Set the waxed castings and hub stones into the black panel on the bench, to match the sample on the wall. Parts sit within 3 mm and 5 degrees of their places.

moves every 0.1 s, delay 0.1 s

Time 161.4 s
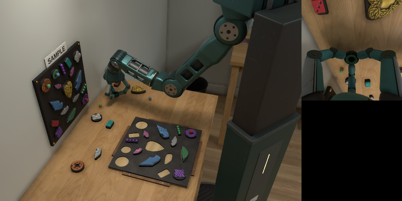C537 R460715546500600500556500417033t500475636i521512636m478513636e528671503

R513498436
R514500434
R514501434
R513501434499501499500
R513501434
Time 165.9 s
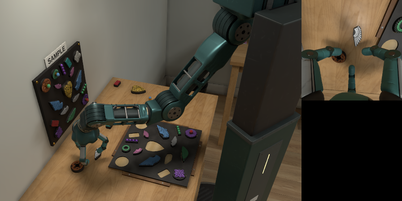C537 R443713446501600500583500444056t500464642i532518642m469518642e520665462

R472508488499491501500
R486510494
R495509498
R500506500
R500502500500499501500
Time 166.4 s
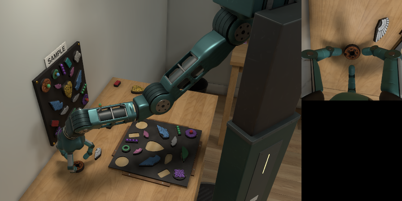C537 R433717442501600500588499453057t500464642i532518642m469518642e510655459

hold
hold
hold
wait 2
R501508500502500503500
R501515499503500505500
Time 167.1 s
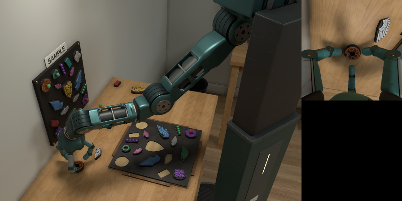C537 R433717442500600500589500454057t500464642i532518642m469518642e510655459

R502516499502500504500
R500510499
R500506500
hold
hold
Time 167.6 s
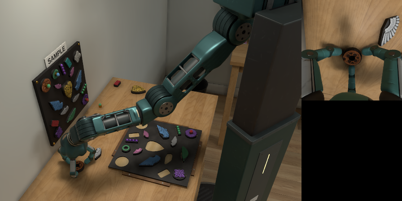C537 R433723442495600502589506454057t500464642i532518642m469518642e512657458

hold
R500501500t500505495i496497494m504498494
R500503500t500506494
Ri496498496m504498496
Rt500500501i499500500m500500501
Rt500499504i497498500m503498500
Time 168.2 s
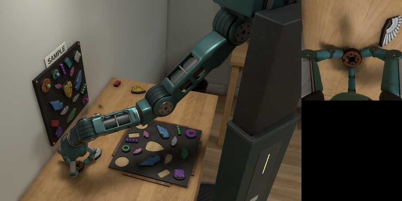C537 R433724442495600502589506454049t500468637i528516637m472516637e512657458

Rt500502502i493496498m507496498
Rt500505499i492495497m508495496
hold
Rt500506496i493496495m507496495
R500499500
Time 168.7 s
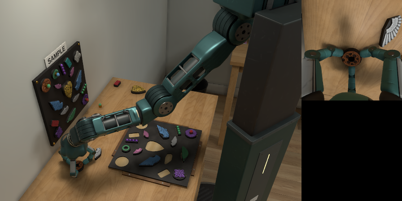C537 R433724442495600502589506454046t500468640i527515637m473515637e512657458

R501493500
R501485500i493496497
R507477501500499500500
R515473502500498500500
R533479504500496500500
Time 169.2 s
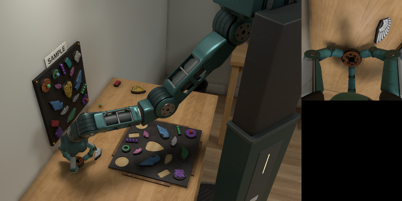C537 R435717442495600502589506455046t500468639i527515636m473515636e514659459

R549488505500494499500
R560496507500493499500
R560499508500493500500
R557502507501493499500
R550503506501494499500
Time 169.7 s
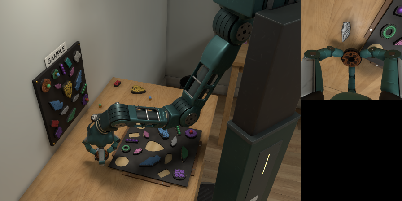C537 R461712445493600502593507464046t500468639i527515636m473515636e535675465

R538507504500495499500t500506497i494495497m506496497
R526511504500497499500
R514512502500498499500
R505510500
Ri494495498m506495498
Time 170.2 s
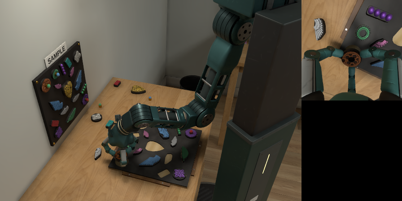C537 R475717447494600502595506471046t500468638i527515636m473515636e550681472

R500502500
Ri494495497m506495497
Ri494495497m506495497
Ri494495497m506495497
Ri494495497m506495497
Ri494495497m506495497
Ri494495497m506495497
Ri494495497m506495497
Rt500506497i494495497m506495497
R500501500i494495497m506495497
R500504500500500498500i494495497m506495497
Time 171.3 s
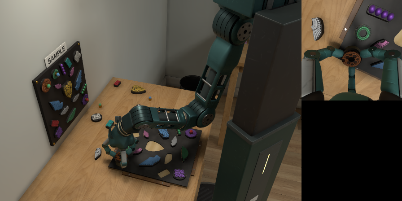C537 R475718447494600502595506471046t500469638i527516637m473516637e550682472

R500508500500500497500i494495497m506495497
R500509500i494495497m506495497
R500508500i494495497m506495497
R500506500i494495497m505495497
R500505500i494495497m505495497
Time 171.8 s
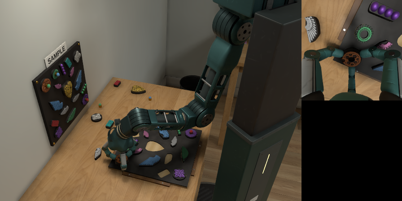C537 R475721447497600502596503471046t500469638i527516637m473516637e550681472

Ri494495497m505495497
Ri494495498m505495498
Ri494495498m506495498
Ri494495498m505495498
Ri494495497m505495498
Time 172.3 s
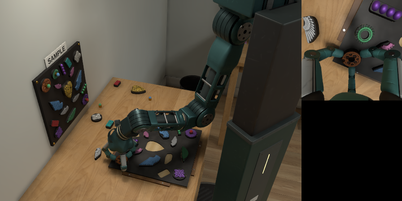C537 R475722447497600502596503471046t500469638i527516637m473516637e550681472

Rt500505497i495496498m504496498
R500499500t500502499i498499499m502499499
R500498500t500499500i501500500m499500500
R500497500t500499500i501501500
R500495500t500498500i502501501m499501501
R500491500t500498501i502501502m498501503
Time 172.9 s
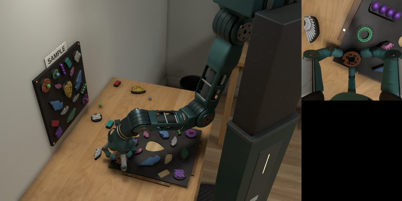C537 R475722447497600502596503471049t500467638i528516637m472516637e550681472

R500487500t500496503i503502505m496502506
R500485500t500497503i502501503m498501503
R500485500t500499501
R500490500t500501500
Rt500501500
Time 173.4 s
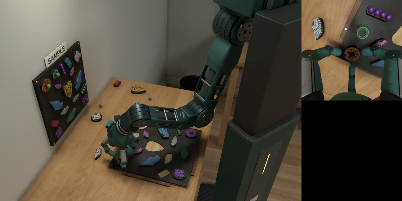C537 R475715447497600501596504471056t500463641i531518641m469518642e549681471

hold
hold
R496497502t500505495i495497495m504498495
R489495505500499500500
R477496511500498499500t500503497m504498497
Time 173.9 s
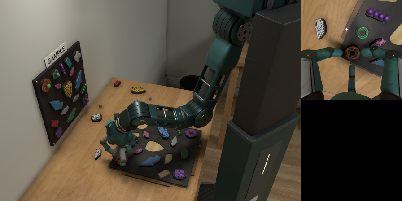C537 R474714448497600502596504471050t500467638i529517639m471517639e548681471

R467499516499498498500i497498499m504498499
R458501519499497498500t500501500i497498500
R456502520499497499500t500502500
R464507517499497500500t500503500
R475512512t500503500
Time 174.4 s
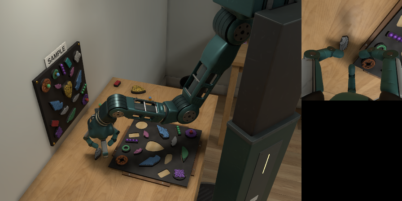C537 R456714456500600500597500475041t500470636i524514637m476514637e535676471

R488513506500499500500t500502499i498499499m503499499
R496510502t500501500i499500500m501500500
hold
hold
R500500500
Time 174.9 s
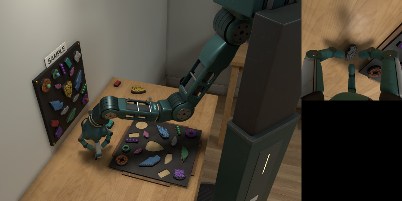C537 R451719458500600500597500477038t500473636i523513636m477513636e530674472

hold
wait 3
R500506500
R500513499
R500514499
R500509499
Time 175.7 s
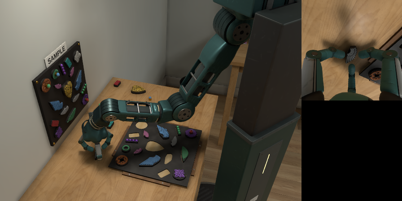C537 R451722458500600500597500477038t500473636i523513636m477513636e531674472

R500504500
hold
hold
R500501500t500502500i498499500m502499500
R500502500t500505500i496498500m504498500
Ri496498500m504498500
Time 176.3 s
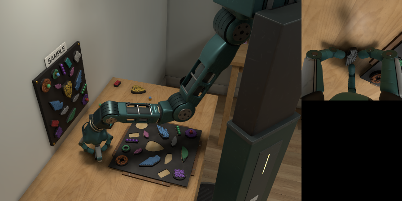C537 R451724458500600500597500477036t500474636i522513636m478513636e531674472

Rt500504500i496497500m504498500
Rt500500501i496497500m504498500
Rt500500499i498499498m502499498
Rt500502497i495497496m504497496
Rt500506496i493496494m506496495
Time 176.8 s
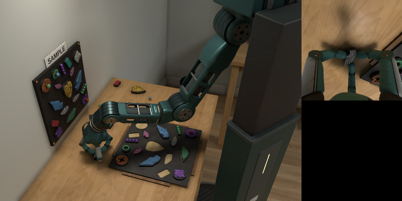C537 R451724458500600500597500477028t500476637i519511637m482511636e531674472

Ri494496496m505497497
R500498500t500506497
R500492500
R501485500
R508476499500501501500
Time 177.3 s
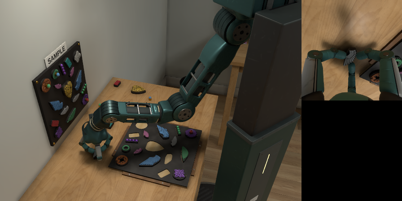C537 R451722458500600500597500477027t500476636i518511636m482510635e531674472

R518472498500502500500
R536479496500503500500
R552490494500505499500i495495497m504497498
R562497493500506499500i495495496m504497498
R563499493500506499500i495495496m504496498
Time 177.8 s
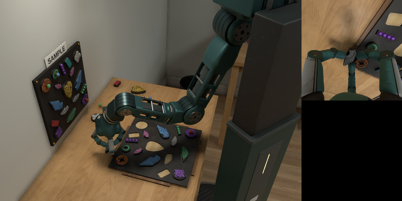C537 R468713456499600500596501471027t500476636i518511636m482510635e540679472

R563501493500506499500i495495496m503496497
R563501493500506499500i495495496m503496497
R563501493500506499500t500506496i495495496m503496497
R562501493501506499500i495495496m503496498
R558502494500506499500i495494496m503496498
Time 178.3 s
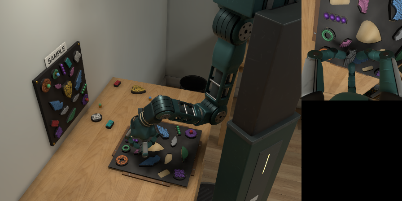C537 R499712453499600500592501461027t500476636i518511636m483510635e563684479

R551503494500505499500i495494497m503496498
R539507496500504498500i495494497m503496498
R528511497500503498500i496494496m503496498
R515512498500502499500i496494496m503496498
R506510499i496494496m503496498
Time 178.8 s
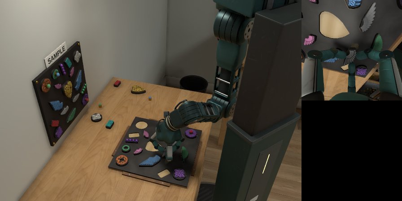C537 R520716451500600500589500455027t500476636i518511636m483510636e575684489

R501506500i496494496m502496498
Ri496494496m502496498
Ri496494496m502496498
Ri496494496m502496498
Ri496494496m502496498
Ri496494496m502496498
Ri496494496m502496498
Ri496493496m502496498
Ri496493496m502496498
Ri496493496m501496498
R500501500500499500500i496493496m501495498
R501504500498496498500i496493496m501495498
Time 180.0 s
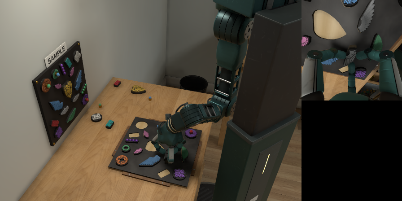C537 R521718451500600500589500454027t500476636i518511636m483510636e576684490

R503507501497493496500i496493496m501495498
R503508501498494497500i496493496m501495498
R502508501i496493496m501495498
R500506500i496493496m501495498
R500504500i496493496m501495498
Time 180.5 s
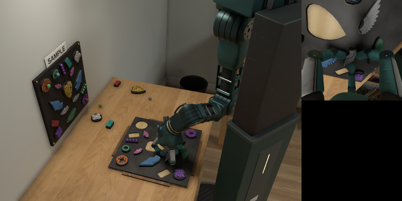C537 R522721451503600498592496461027t500476636i518511636m483510636e578684492

R500502500i496493496m501495498
R500501500i496493496m501495498
Ri496493496m501495498
R500500500i496493496m501495498
Rt500505497i497495497m501496499
R500501500t500502499i499498499m500499500
Rt500499500i501500500m499500500
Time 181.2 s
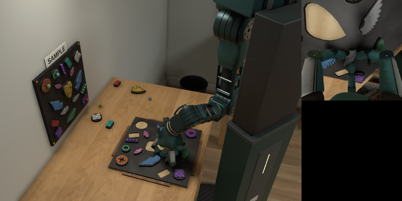C537 R522722451503600498592496461027t500476636i518511636m483510636e578684492

Rt500498500i501501500m499501500
R500498500t500498500i502501500m498501500
R500492500t500497500i503502500m497502500
R500484501t500498500i503502500m496502500
R498477510500502500500t500500501
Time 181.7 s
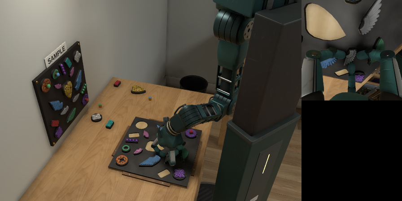C537 R522721451503600498592496461032t500473636i520512636m481511636e578684492

R495476522500504500500
R492483540500508500500t500501500
R490492555501511500500m499500501
R488498563501513500500
R488500564502513500500
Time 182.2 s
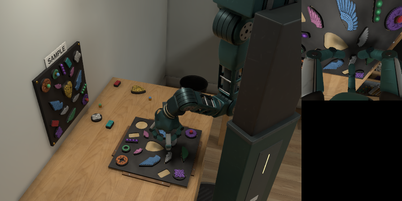C537 R519712465503600497588496452036t500473636i522513636m478513636e582683491

R488500564502513501500
R488500564502512501500
R487501565502513501500
R487501564503513501500
R487500564503513501500
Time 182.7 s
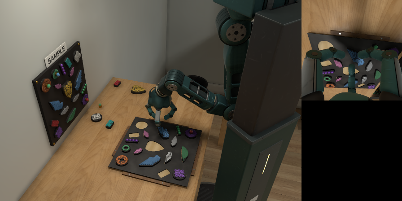C537 R512712498502600497575496433036t500473636i522513636m477513637e582684482

R487500564502513501500
R487500565502513501500
R487500563502512501500
R488501559502512501500
R489503553502511501500
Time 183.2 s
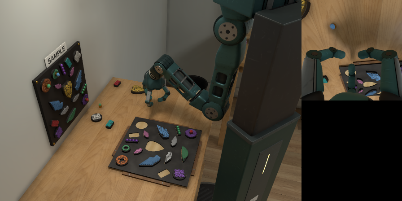C537 R506712530500600499558499418036t500473636i522513636m477513637e565684486

R492508540501508500500
R494513527501505500500
R497514513
R499511504501501500500
hold
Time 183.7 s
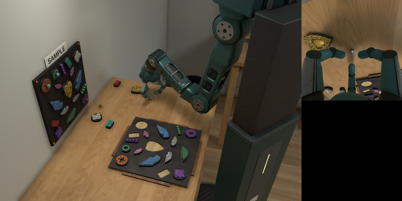C537 R502716549500600500547500412036t500473636i522513636m477513637e557683494

hold
hold
hold
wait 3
R500504499t500505500i496498500m505497499
R499508498
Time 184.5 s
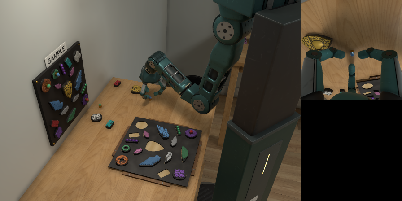C537 R502718549500600500547500412036t500474636i522513636m477513637e558683493

R499511499t500504500i496498500m504497500
R499510500t500503500i497498500m503498500
R500509500t500498500i499500500m500500501
R500507500t500501499i497498498m503498498
R500504500t500501500i499499500m501500500
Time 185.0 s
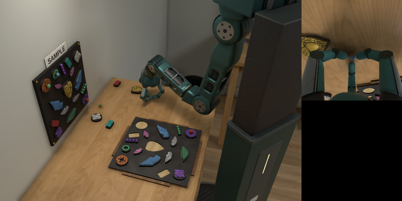C537 R501723548500600500547500412025t500478636i518510636m483510636e559683493

Rt500501500i499499500m502499499
Rt500503499i496498498m504498498
Rt500501500i499500500m501500500
Rt500501501i499500501m500500501
Rt500504501i498499502m502499502
R500499500i497498501m503498501
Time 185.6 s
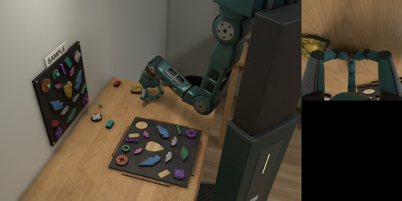C537 R501723548500600500547500412019t500481636i515509635m485508635e559683492

Rt500505500i496498500m504498500
R500500500t500504500i496497500m504497500
Rt500504500i496497500m504497500
Rt500501499i497499498m502499498
Rt500502497i495497495m505497495
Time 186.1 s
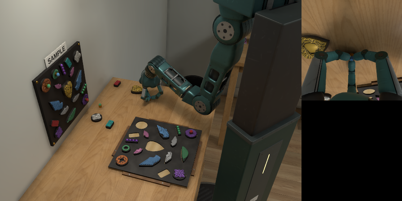C537 R501723548500600500547500412010t500486637i511507638m489506637e559683492

Rt500504496i492496493m508496493
hold
R500499500m507496495
R500492500
R500484499
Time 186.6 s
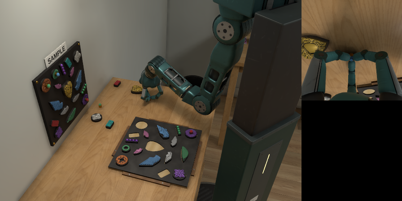C537 R501723548500600500547500412010t500486636i511506636m489506636e559683492

R498476491
R494473480
R488480462
R484490447
R483497438
